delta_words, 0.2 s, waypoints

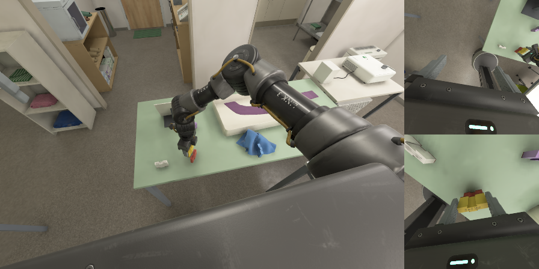R -68 671 363, 0 100 0, 32 0 95, 61. L -494 247 260, 0 100 0, 97 0 24, 110. Base. Head -14 56. Camera 1545, 0 83 56, 100 0 0

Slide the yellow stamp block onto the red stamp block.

R down 9 near 1 cw 1 close 10 L right 0 B500500500 E501500
